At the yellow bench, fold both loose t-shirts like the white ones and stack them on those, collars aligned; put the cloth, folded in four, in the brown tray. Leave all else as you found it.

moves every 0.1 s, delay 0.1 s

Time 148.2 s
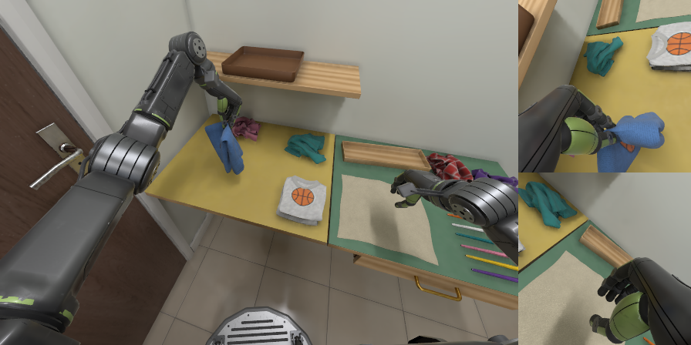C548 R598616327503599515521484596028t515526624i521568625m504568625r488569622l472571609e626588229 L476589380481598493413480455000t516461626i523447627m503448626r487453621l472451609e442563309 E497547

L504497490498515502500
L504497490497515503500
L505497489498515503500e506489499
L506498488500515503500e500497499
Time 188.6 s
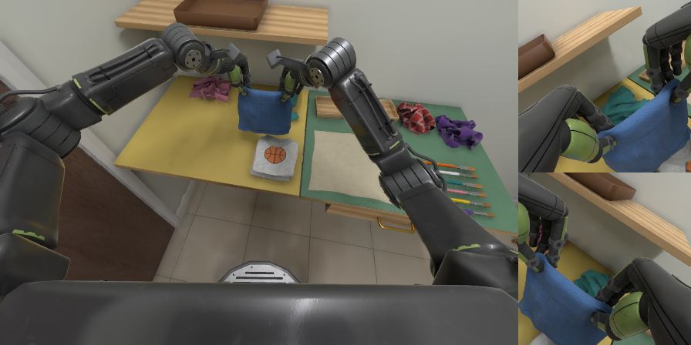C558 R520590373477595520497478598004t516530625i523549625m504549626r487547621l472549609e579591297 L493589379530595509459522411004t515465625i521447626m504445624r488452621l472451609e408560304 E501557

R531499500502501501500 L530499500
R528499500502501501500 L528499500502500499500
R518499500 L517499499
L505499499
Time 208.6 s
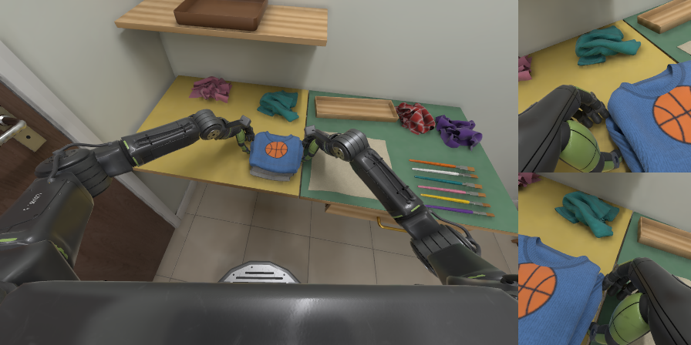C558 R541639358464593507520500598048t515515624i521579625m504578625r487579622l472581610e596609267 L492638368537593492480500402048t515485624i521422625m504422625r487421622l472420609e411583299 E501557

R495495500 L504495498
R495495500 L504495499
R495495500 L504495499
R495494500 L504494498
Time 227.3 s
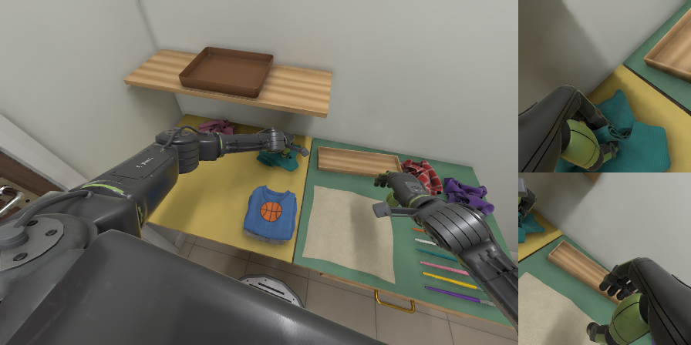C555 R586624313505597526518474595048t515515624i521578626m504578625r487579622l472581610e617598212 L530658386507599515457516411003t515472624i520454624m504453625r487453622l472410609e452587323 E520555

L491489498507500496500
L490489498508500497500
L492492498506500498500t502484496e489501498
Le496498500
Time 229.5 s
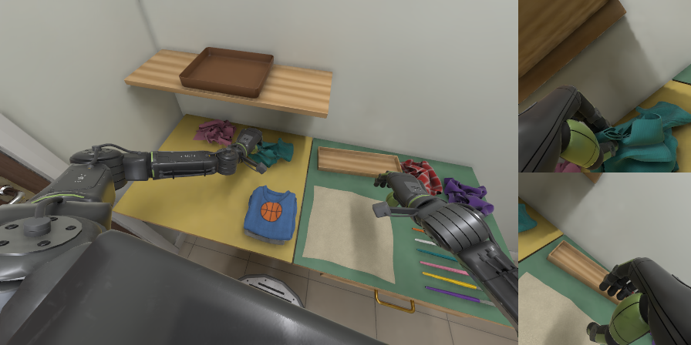C555 R586624314505597526518474595048t515515624i521578626m504578625r487579622l472581610e617598213 L500640379524584549463555425003t515471624i519453624m504453625r487453622l472410609e412589311 E520555

L475491490
L474491490
L475492490
L475492490
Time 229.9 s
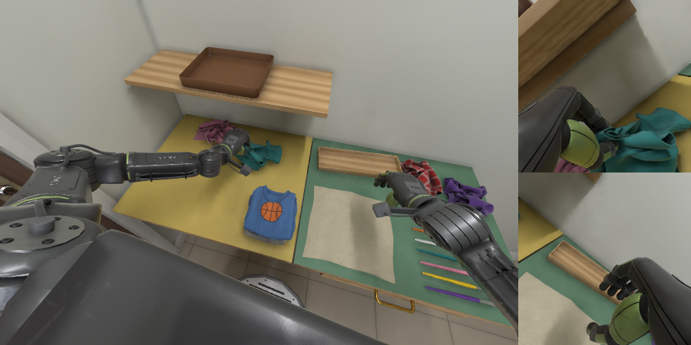C555 R586624314505597526518474595048t515515624i521578626m504578625r487579622l472581610e617598213 L489636375524584549463555425003t515471624i519453624m504453625r487453622l472410609e402585306 E520555

L475492489e481483490
L475491490
L477490490499500501500
L478489490497500502500
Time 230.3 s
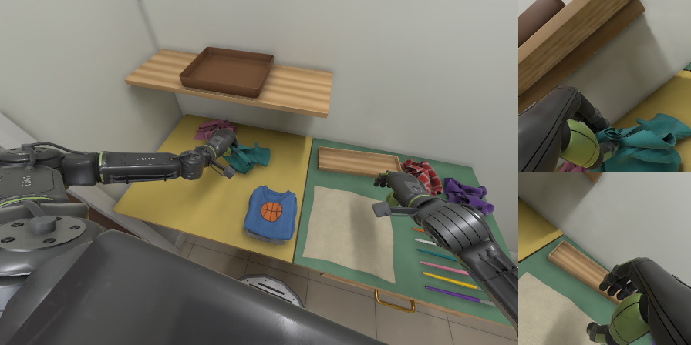C555 R586624314505597526518474595048t515515624i521578626m504578625r487579622l472581610e617598213 L478633371524584549463555425003t515471624i519453624m504453625r487453622l472410609e393577301 E520555

L480487491496500502500
L481487491495500502500
L481488491495500502500
L481487491496500502500
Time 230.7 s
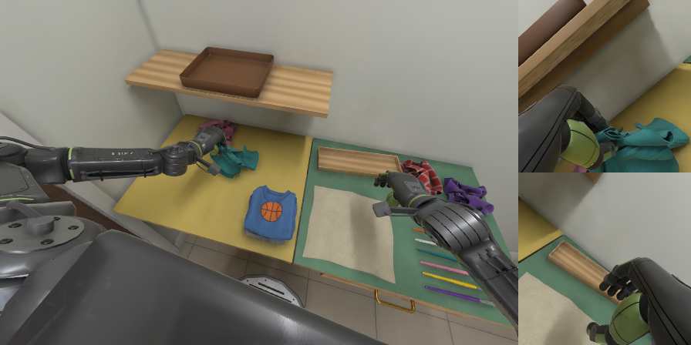C555 R586624314505597526518474595048t515515624i521578626m504578625r487579622l472581610e617598213 L469628367521588543462548421003t515471624i519453624m504453625r487453622l472410609e386569296 E520555

L480487491496500502500
L480487491495500502500
L480487491495500502500
L481487490496500502500
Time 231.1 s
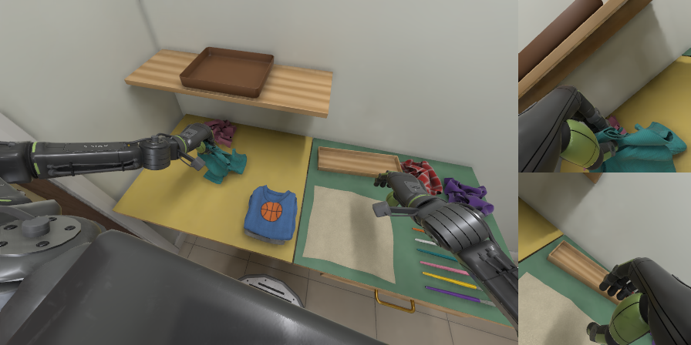C555 R586624314505597526518474595048t515515624i521578626m504578625r487579622l472581610e617598213 L460623363518591537460541418003t515471624i519453624m504453625r487453622l472410609e381560290 E520555

L481487491496500502500
L481487491496500502500
L484485493495500503500
L491482496495500503500
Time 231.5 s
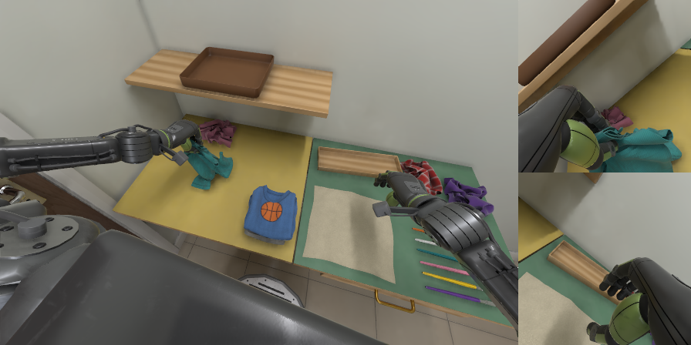C555 R586624314505597526518474595048t515515624i521578626m504578625r487579622l472581610e617598213 L451618359515594531459535415003t515471624i519454624m504453625r487453622l472410609e377553283 E520555

L496480497495500502500
L497480497494500502500
L496480498494500503500
L496480497495500503500
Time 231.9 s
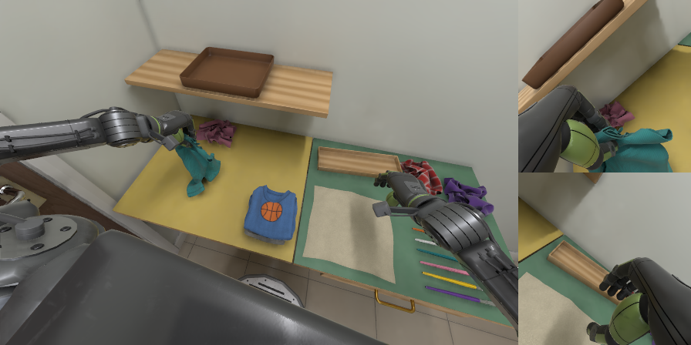C555 R586624314505597526518474595048t515515624i521578626m504578625r487579622l472581610e617598213 L449610358512597523458526413003t515471624i519454624m504453625r487453622l472410609e376549279 E520555

L498485497496500502500
L500493498
hold
L500499499
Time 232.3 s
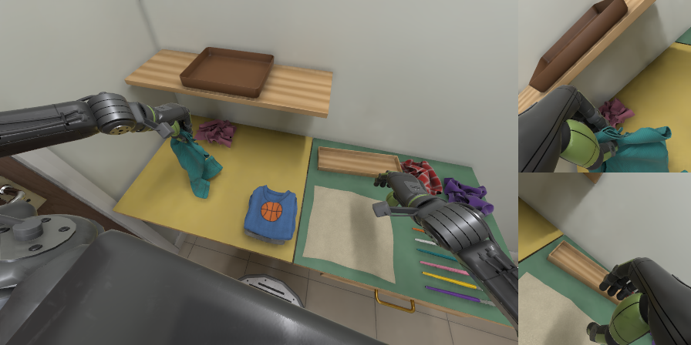C555 R586624314505597526518474595048t515515624i521578626m504578625r487579622l472581610e617598213 L448605357509598519457521412003t515471624i519454624m504453625r487453622l472410609e376547279 E520555

hold
hold
hold
hold
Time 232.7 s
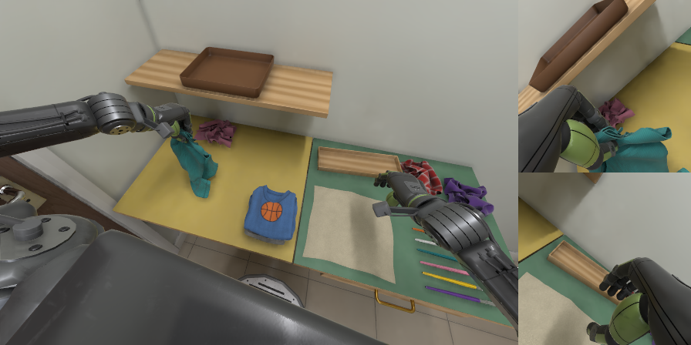C555 R586624314505597526518474595048t515515624i521578626m504578625r487579622l472581610e617598213 L448605357509598519457521412003t515471624i519454624m504453625r487453622l472410609e376547278 E520555

hold
hold
hold
hold
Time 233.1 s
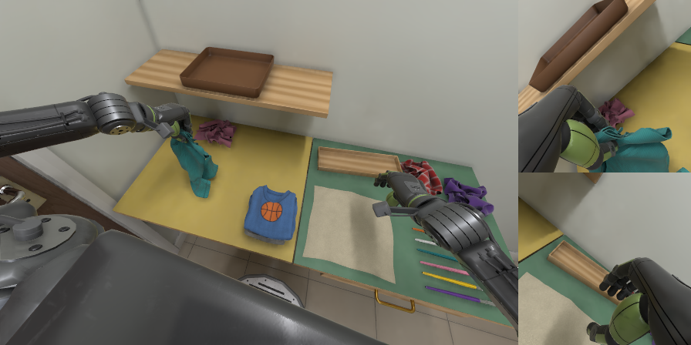C555 R586624314505597526518474595048t515515624i521578626m504578625r487579622l472581610e617598213 L448605357509598519457521412003t515471624i519454624m504453625r487453622l472410609e376547278 E520555

hold
hold
hold
hold
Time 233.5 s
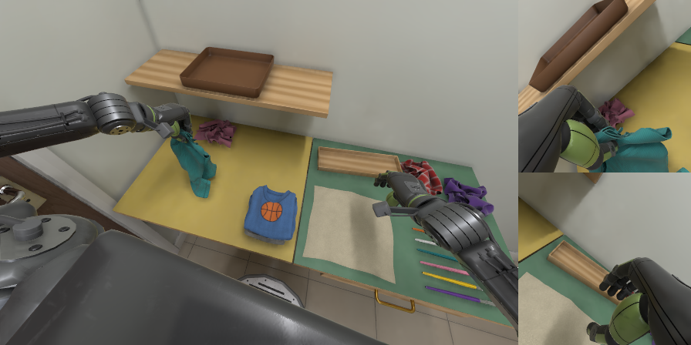C555 R586624314505597526518474595048t515515624i521578626m504578625r487579622l472581610e617598213 L448605357509598519457521412003t515471624i519454624m504453625r487453622l472410609e376547278 E520555

hold
hold
hold
hold
L503489498
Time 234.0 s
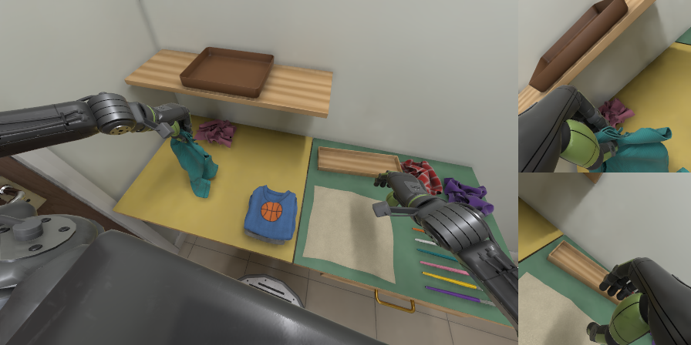C555 R586624314505597526518474595048t515515624i521578626m504578625r487579622l472581610e617598213 L448605357509598519457521412003t515471624i519454624m504453625r487453622l472410609e376547278 E520555

L505478497500501500500
L505474497
L505475497
L506476497500501500500
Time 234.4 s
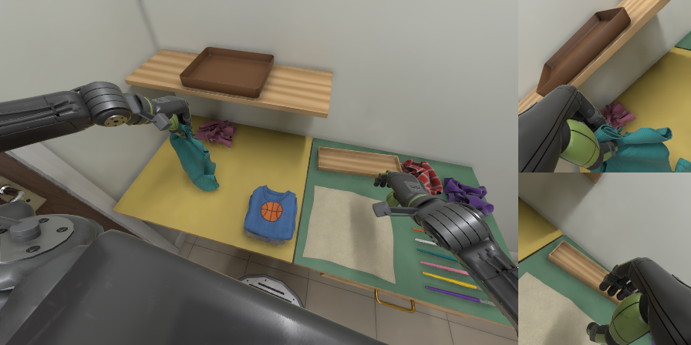C555 R586624314505597526518474595048t515515624i521578626m504578625r487579622l472581610e617598213 L449598357509598518457521412003t515471624i519454624m504453625r487453622l472410609e375547278 E520555

L506475497
L506475497
L506475497500501500500
L506475497
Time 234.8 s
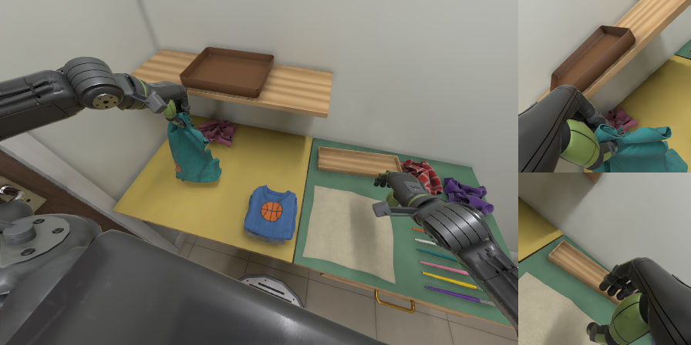C555 R586624314505597526518474595048t515515624i521578626m504578625r487579622l472581610e617598213 L451588356510598518456521413003t515471624i519454624m504453625r487453622l472410609e376547278 E520555

L506475497
L506476497500501500500
L505477497
L503486498
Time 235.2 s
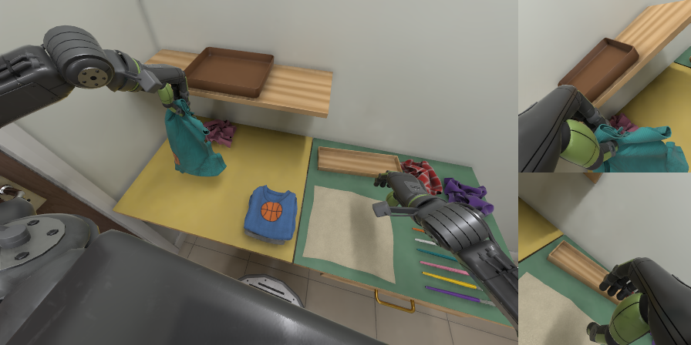C555 R586624314505597526518474595048t515515624i521578626m504578625r487579622l472581610e617598213 L454577355510598518455521413003t515471624i519454624m504453625r487453622l472410609e376548281 E520555

hold
hold
hold
hold
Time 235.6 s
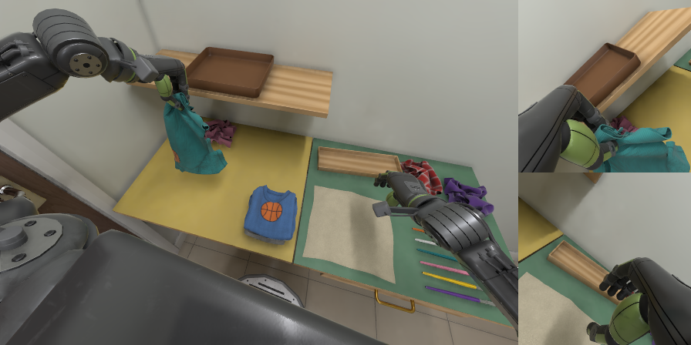C555 R586624314505597526518474595048t515515624i521578626m504578625r487579622l472581610e617598213 L455574354510598518454521413003t515471624i519454624m504453625r487453622l472410609e377549282 E520555

L501499498
hold
hold
L501498499
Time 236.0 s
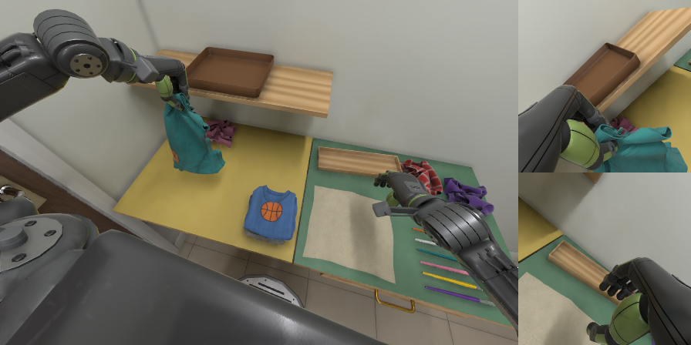C555 R586624314505597526518474595048t515515624i521578626m504578625r487579622l472581610e617598213 L455574354510598518454521413003t515471624i519454624m504453625r487453622l472410609e377549282 E520555

hold
hold
hold
hold
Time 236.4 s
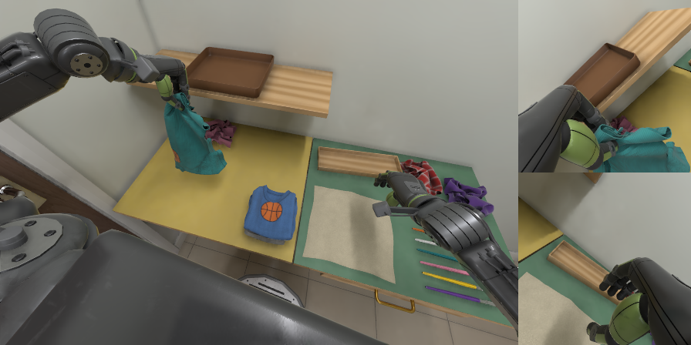C555 R586624314505597526518474595048t515515624i521578626m504578625r487579622l472581610e617598213 L455574354510598518454521413003t515471624i519454624m504453625r487453622l472410609e377549283 E520555

hold
hold
hold
R492499497501498500500 L499500497499506502500
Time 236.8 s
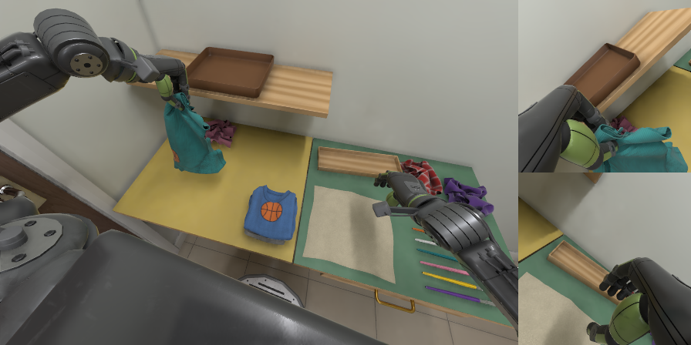C555 R586624314505597526518474595048t515515624i521578626m504578625r487579622l472581610e617598213 L455574354510598518454521413003t515471624i519454624m504453625r487453622l472410609e377549283 E520555

R485499494501496500500 L497502495498512504500
R482499493501495500500 L496502495498515504500
R482498493501495500500 L496502495497515504500
R482498493501495500500 L497502495497514504500
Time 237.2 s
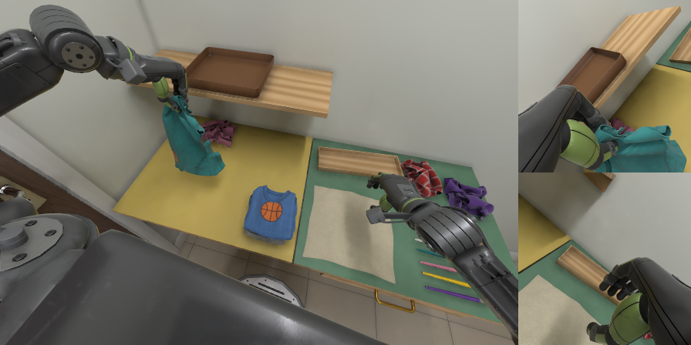C555 R580624312504596527513473595048t515515624i521578626m504578625r487579622l472581610e617599213 L454575353508599514439515422003t515471624i519454624m504453625r487453622l472410609e377549282 E520555

R482499494502495500500 L497503495497514504500
R482499494502494500500 L497503495497515504500
R482499493501494500500 L498502495497515505500
R482499493501495500500 L497502495497514505500
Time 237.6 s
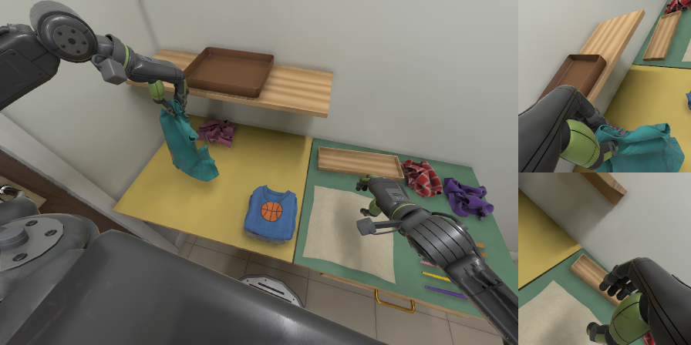C555 R572623310502596529504471595048t515515624i521578626m504578625r487579622l472581610e615601212 L452577351503600508422507437003t516471624i519454624m504454625r487453622l472410609e377549283 E520555

R483499494501495501500 L497502495497514504500
R483499494501495501500 L497503495497515504500
R482499493502495500500 L497503495498515505500
R482498493502495500500 L498502495498514505500
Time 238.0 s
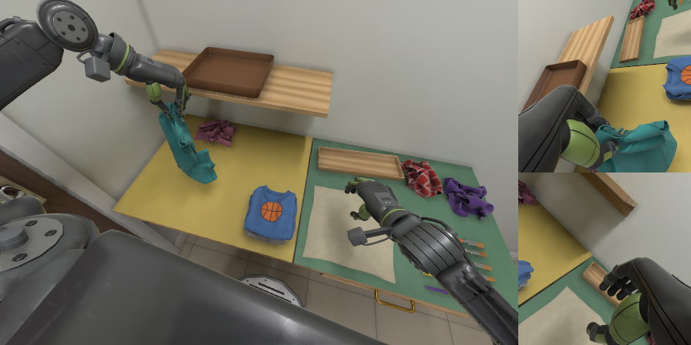C555 R563623307499595531497469595048t515515624i521578626m504578625r487579622l472581610e614603212 L450579349498600503410499456002t516471624i519454624m504454625r487453622l472410609e379551287 E520555

R483499493501495500500 L498502494497514504500
R483499494501495500500 L498502494497514504500
R483499494501495500500 L497502495497514505500e505502511
R482499493501495500500 L497503495497514505500
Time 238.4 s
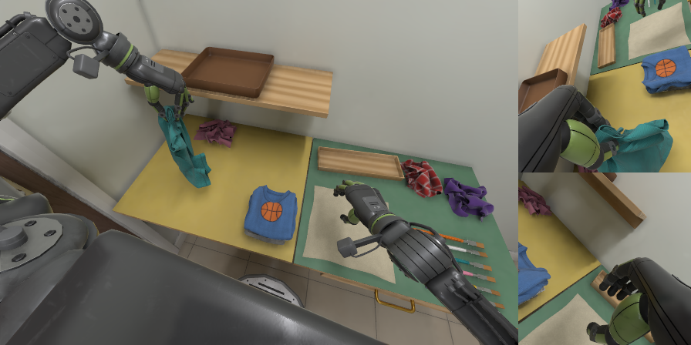C555 R555623305497594533490467594048t515515624i521578626m504578625r487579622l472581610e611606213 L449581347491600500403492477002t516471624i519454624m504454625r487453622l472410609e381554291 E520555

R483498493502495500500 L498503494497515504500t500484495
R483499492502495501500 L498503492499515504500
R483499491501495501500 L497502491501515504500
R483499490501495500500 L496502491502515504500
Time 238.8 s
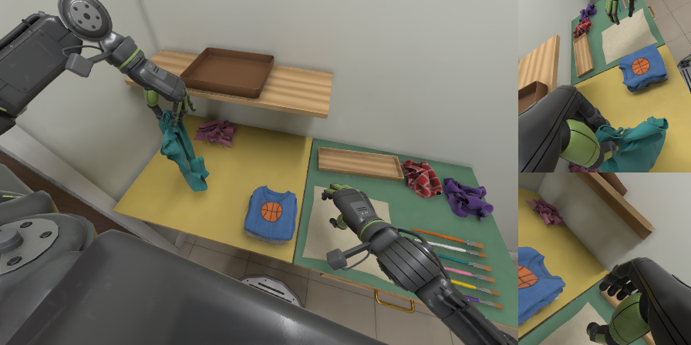C555 R547623302494594534483465592048t515515624i521578626m504578625r487579622l472581610e609609213 L447583345485599501401485500002t517471624i519454624m504454625r487453622l472410609e384555295 E520555

R483499491501495500500 L496502491502515503500
R484500492501495501500 L497502491501516503500
R485501493501495501500 L497503490501516504500
R491501495 L497503490502515504500
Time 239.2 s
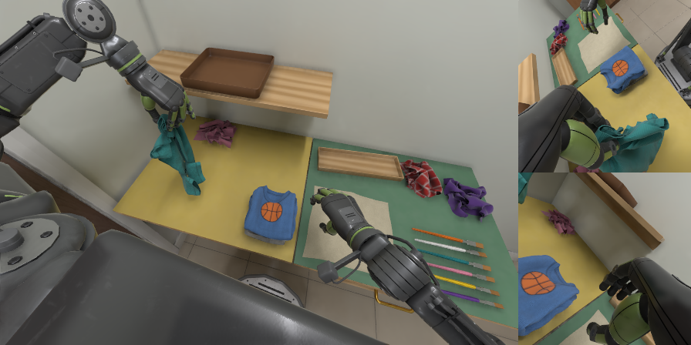C555 R540623299491593535476464590048t515515624i521578626m504578625r487579622l472581610e606611213 L445584342481598507405480523002t517471624i519454624m504454625r487453622l472410609e384556296 E520555

L497502491502514503500
R500499499 L498500494501509502500
hold
R501499499
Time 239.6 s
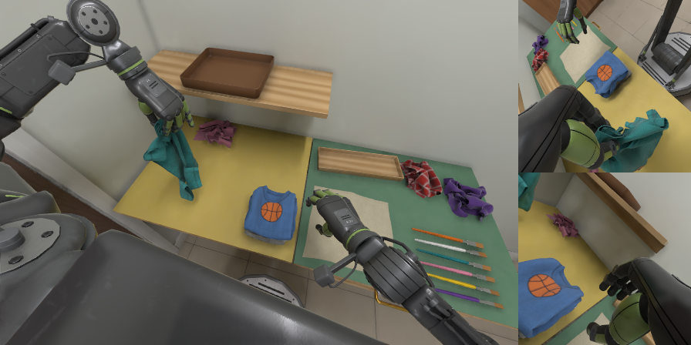C555 R538624299490593535475463590048t515515624i521578626m504578625r487579622l472581610e605612213 L443586339479597513411475538002t517471624i519454624m504454625r487453622l472410609e384556296 E520555

hold
L501499499
hold
hold
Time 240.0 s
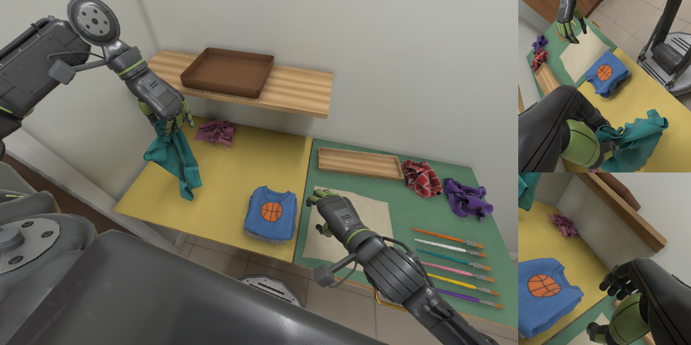C555 R538624299490593535475463590048t515515624i521578626m504578625r487579622l472581610e605612213 L443586339479597513411475538002t517471624i519454624m504454625r487453622l472410609e384556296 E520555

R502499499 L502498498
hold
hold
hold
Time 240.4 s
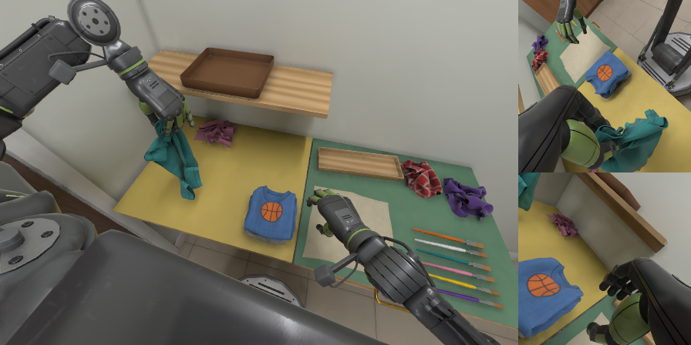C555 R538623299490593535475463590048t515515624i521578626m504578625r487579622l472581610e605612213 L444586339479597512411475538002t517471624i519454624m504454625r487453622l472410609e384556296 E520555

hold
hold
hold
hold
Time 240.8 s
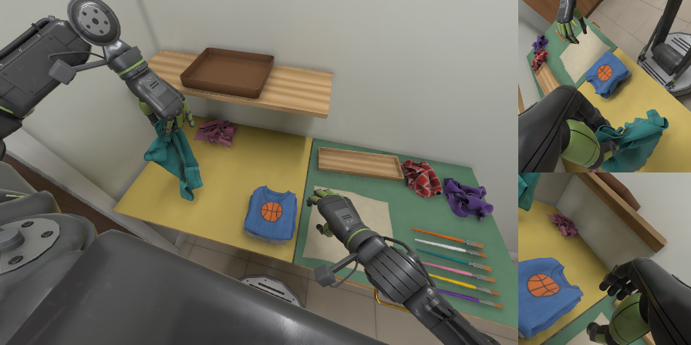C555 R538623299490593535475463590048t515515624i521578626m504578625r487579622l472581610e605612213 L444585339479597513411475538002t517471624i519454624m504454625r487453622l472410609e384556296 E520555

hold
hold
hold
hold
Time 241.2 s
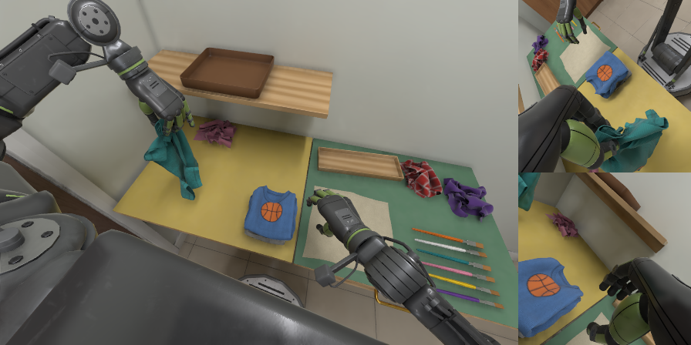C555 R538623299490593535475463590048t515515624i521578626m504578625r487579622l472581610e605612213 L444585339479597513411475538002t517471624i519454624m504454625r487453622l472410609e384556296 E520555

hold
hold
hold
hold
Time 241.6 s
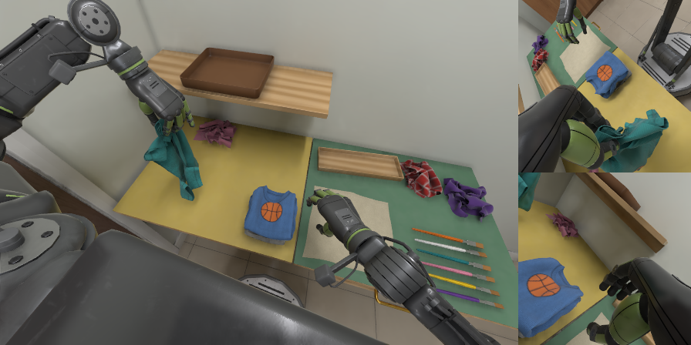C555 R538623299490593535475463590048t515515624i521578626m504578625r487579622l472581610e605612213 L444585339479597512411475538002t517471624i519454624m504454625r487453622l472410609e384556296 E520555

hold
hold
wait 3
L498501494501506501500
L496502490502512502500
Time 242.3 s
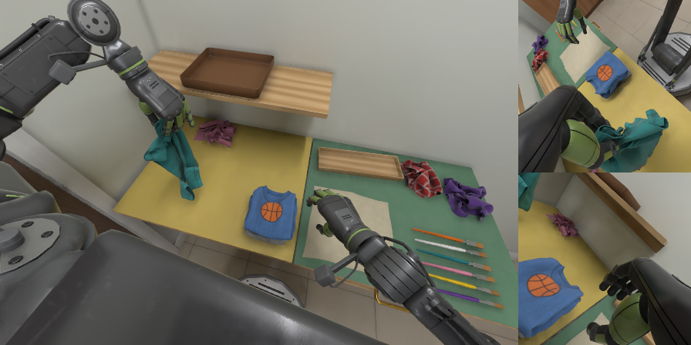C555 R538623299490593535475463590048t515515624i521578626m504578625r487579622l472581610e605612213 L444585339479597512411475538002t517471624i519454624m504454625r487453622l472410609e384556296 E520555

L495502489502514502500
L495502489501514503500
L495503488501514503500
L495503489502514503500
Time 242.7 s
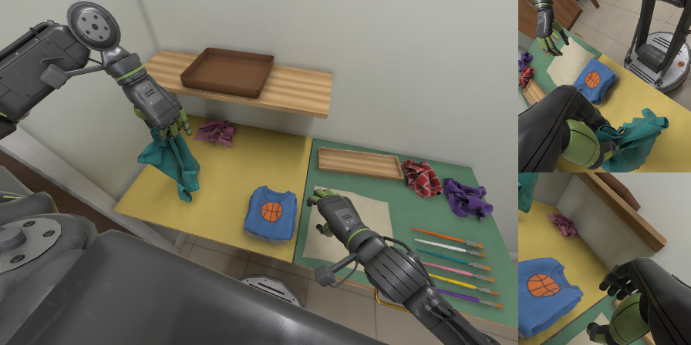C555 R538623299490593535475463590048t515515624i521578626m504578625r487579622l472581610e605612213 L441587336479596519421472554002t517471624i519454624m504454625r487453622l472410609e383555294 E520555

L495503488502514503500
L495502488501514503500
L495502489501514503500
L495503489501514503500
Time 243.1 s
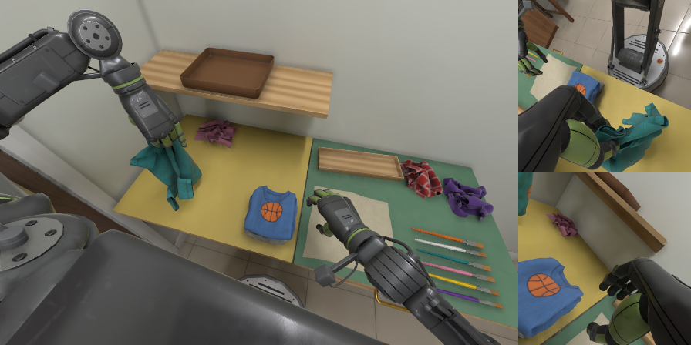C555 R538623299490593535475463590048t515515624i521578626m504578625r487579622l472581610e605612213 L439589331479594526435467569002t517471624i519454624m504454625r487453622l472410609e382555292 E520555

L495503489501514502500
L495503489501513502500
L497507492501508502500
L499512496
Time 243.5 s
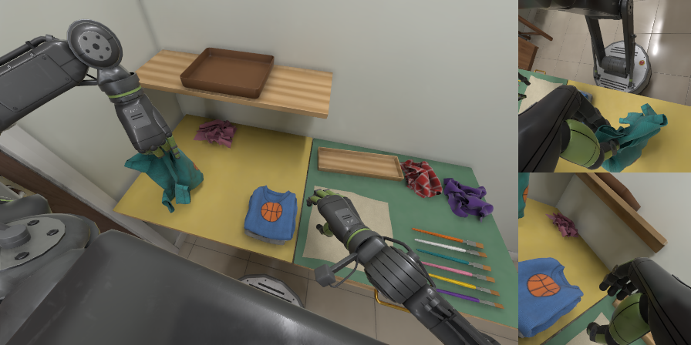C555 R538623299490593535475463590048t515515624i521578626m504578625r487579622l472581610e605612213 L436591327482593532453463580002t517471624i519454624m504454625r487453622l472410609e380553290 E520555

L500514497
L500513497
L500513497
L500513497
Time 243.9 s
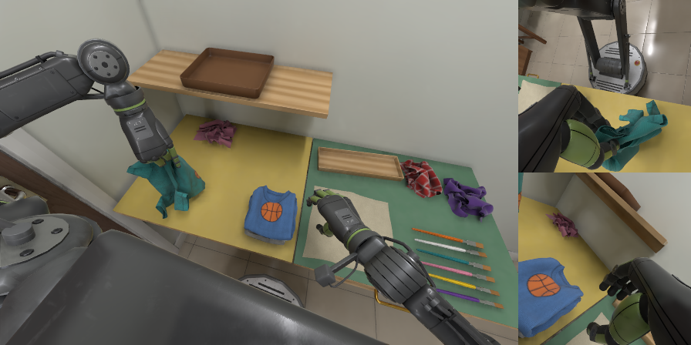C555 R538623299490593535475463590048t515515624i521578626m504578625r487579622l472581610e605612213 L435597326482593533455463581002t517471624i519454624m504454625r487453622l472410609e379553287 E520555

L501507498
hold
hold
hold
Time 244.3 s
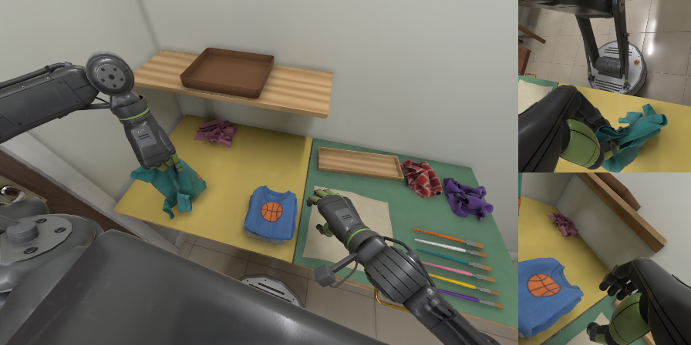C555 R538623299490593535475463590048t515515624i521578626m504578625r487579622l472581610e605612213 L435601326482593533455463581002t517471624i519454624m504454625r487453622l472410609e379552287 E520555

hold
hold
hold
hold
